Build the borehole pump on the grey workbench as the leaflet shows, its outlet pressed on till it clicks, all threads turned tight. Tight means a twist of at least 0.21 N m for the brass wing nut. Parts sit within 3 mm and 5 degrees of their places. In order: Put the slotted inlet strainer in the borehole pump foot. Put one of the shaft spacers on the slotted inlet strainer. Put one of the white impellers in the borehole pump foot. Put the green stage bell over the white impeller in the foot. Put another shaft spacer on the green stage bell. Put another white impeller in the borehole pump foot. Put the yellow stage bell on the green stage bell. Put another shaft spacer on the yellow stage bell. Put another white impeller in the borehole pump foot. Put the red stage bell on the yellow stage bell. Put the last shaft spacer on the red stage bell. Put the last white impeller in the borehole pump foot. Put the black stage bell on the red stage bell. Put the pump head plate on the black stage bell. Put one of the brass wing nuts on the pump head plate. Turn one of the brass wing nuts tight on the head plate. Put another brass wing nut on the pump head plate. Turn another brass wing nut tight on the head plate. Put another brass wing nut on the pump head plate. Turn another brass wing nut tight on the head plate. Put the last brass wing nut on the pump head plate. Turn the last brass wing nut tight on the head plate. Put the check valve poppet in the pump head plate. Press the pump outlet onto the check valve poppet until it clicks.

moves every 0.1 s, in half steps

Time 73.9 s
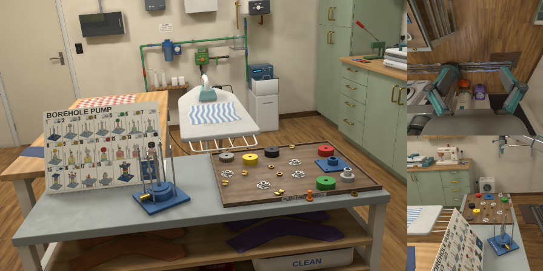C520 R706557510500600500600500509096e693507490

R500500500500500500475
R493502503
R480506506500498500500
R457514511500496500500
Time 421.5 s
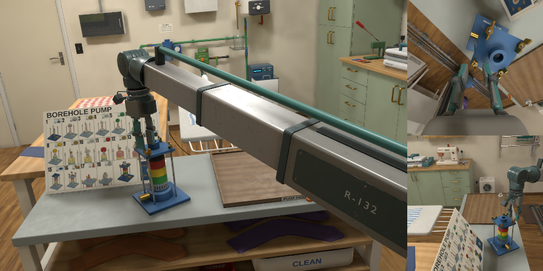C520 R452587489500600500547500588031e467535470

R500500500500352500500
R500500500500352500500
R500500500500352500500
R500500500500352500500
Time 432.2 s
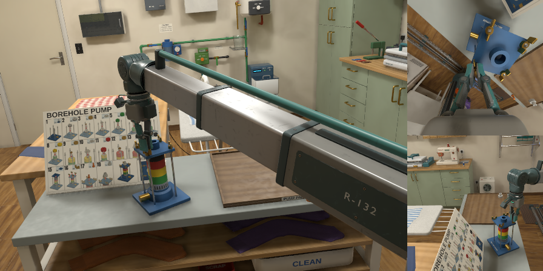C520 R451590489500600500568500574007e467537470

R500500500500652500500
R500500500500654500500
R500500500500654500500
R500500500500654500500
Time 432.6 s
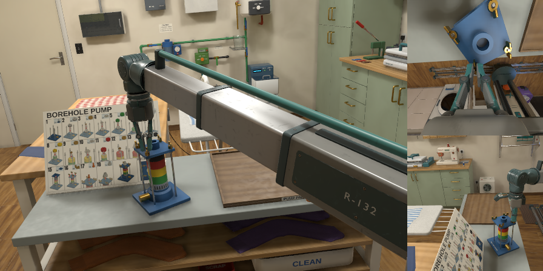C520 R452590489500600500600500495007e467537470

R500500500500654500500
R500500500500654500500
R500500500500652500500
R500500500500652500500
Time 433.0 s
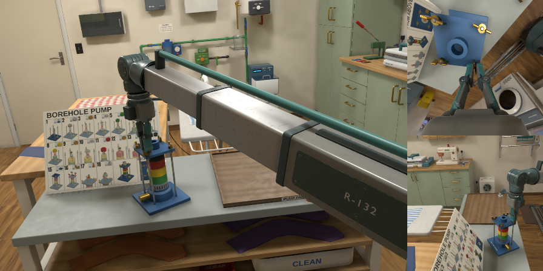C520 R452590489500600500560500420007e467537470

R500500500500652500500
R500500500500654500500
R500500502500654500500
R500500502500646500500
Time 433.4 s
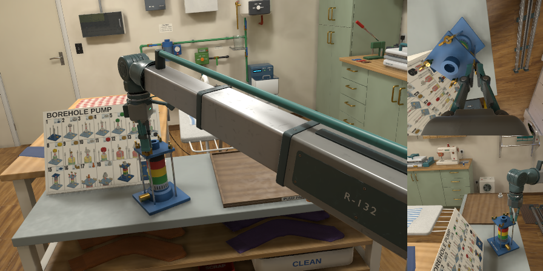C520 R452590489500600499478499403007e467537470

R500500502500604500500
R500500502502558500500
hold
hold
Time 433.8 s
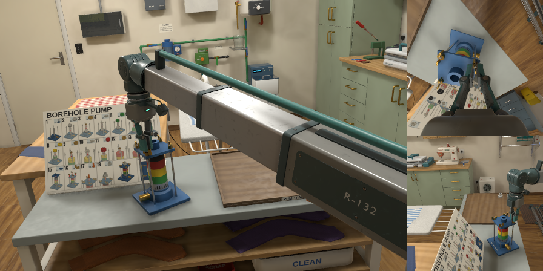C520 R452590489500600500437500423007e467537470

hold
hold
R500494500500500500524
R500490500500496500500
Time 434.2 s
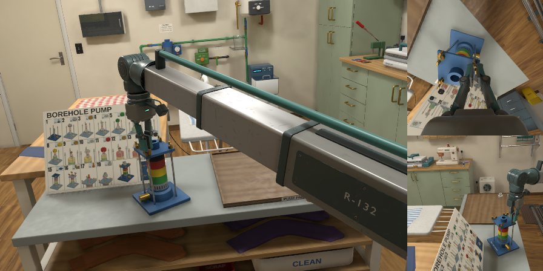C520 R452589489500600500436500423008e467537470

R500486500500478500500
R500488500500452500500
R500492500500418500500
R500496500500390500500
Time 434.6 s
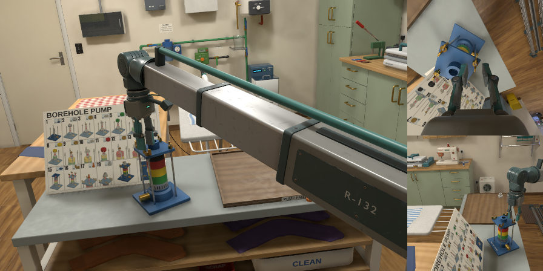C520 R452587489500600500462500408031e467535470

R500500500500372500500
R500500500500364500500
R500500500500362500500
R500500500500362500500
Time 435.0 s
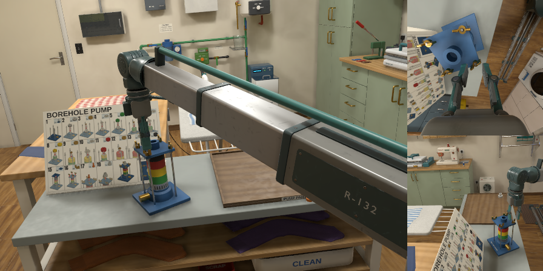C520 R452587489500600500537500407031e467535470

R500500500500362500500
R500500500500362500500
R500500500500362500500
R500500500500364500500
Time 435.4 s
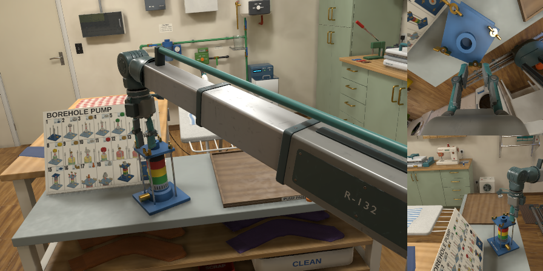C520 R452587489500600500592500461031e467535470

R500500500500364500500
R500500500500366500500
R500502500500384500500
R500504500500408500500
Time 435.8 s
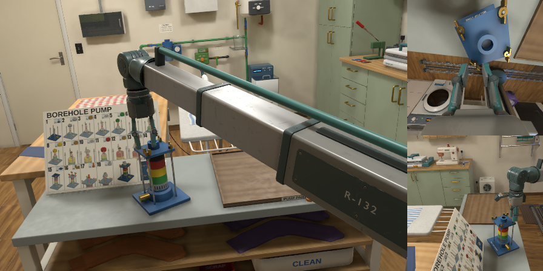C520 R452587489500600500595500531031e467535470

R500512500500442500500
R500516500
R500516500
hold
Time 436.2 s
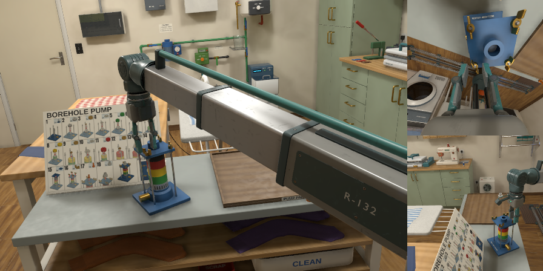C520 R452590489500600500587500549031e467537470

hold
hold
R500500500500522500478
R500500500500546500500
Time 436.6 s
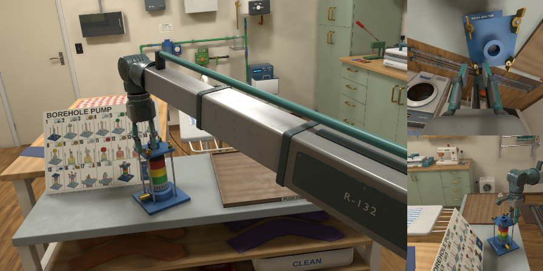C520 R452590489500600500590500544031e467537470

R500498500500576500500
R500498500500594500500
R500500500500604500500
R502500498500608500500
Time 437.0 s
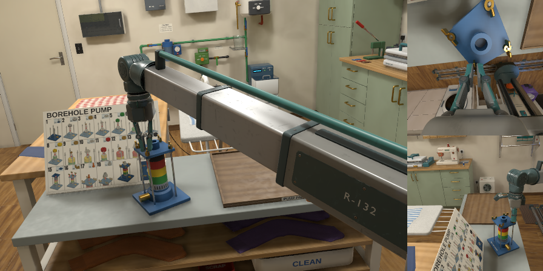C520 R452590489500600500600500493008e467537470

R500500498500610500500
R500500500500608500500
R500500500500592500500
R500500500500574500500
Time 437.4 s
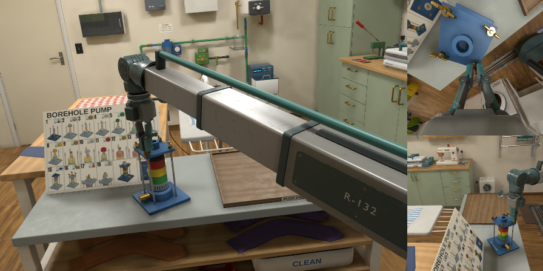C520 R452590489500600500582500443008e467537470

R500500500500558500500
R500500500500552500500
R498500500500550500500
R498500500500552500500
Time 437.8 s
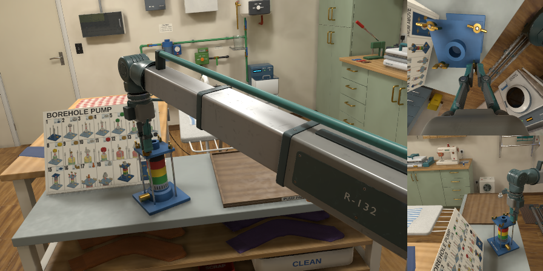C520 R452590489500600500557500418008e467537470

R498500500500552500497
R498500500500552500500
R500500500500552500500
R500500500500550500500
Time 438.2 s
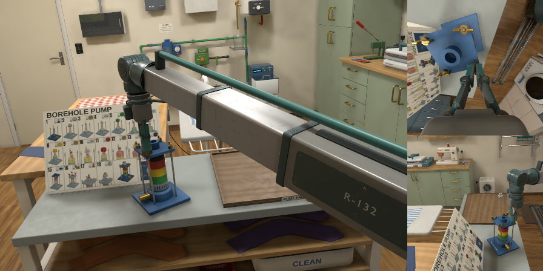C520 R452590489500600500531500405004e467537470

R500500500500488500500
hold
hold
hold
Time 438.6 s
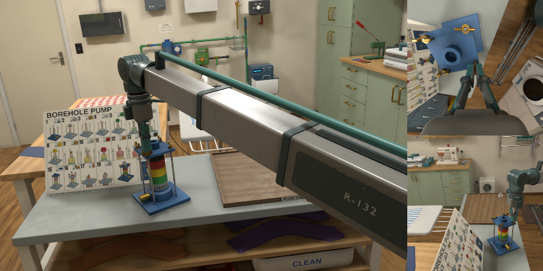C520 R452590489500600500538500408004e467537470

hold
R500500500500506500500
R500500500500512500500
R500500500500514500500
hold
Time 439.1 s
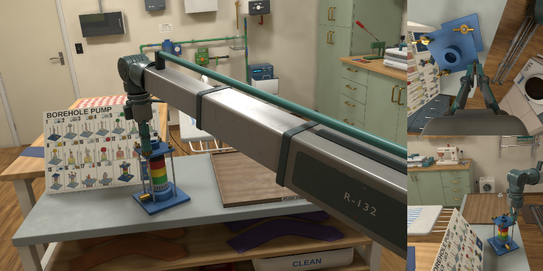C520 R452590489500600500535500406004e467537470

hold
hold
hold
R500500500500502500519
hold
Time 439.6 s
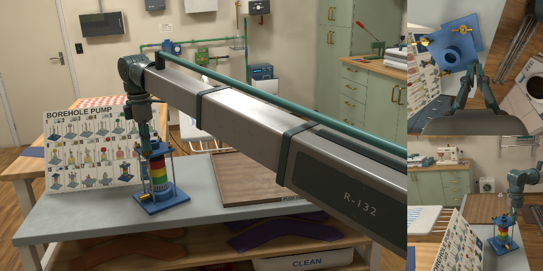C520 R452590489500600500533500406004e467537470

hold
hold
hold
hold
R500492500
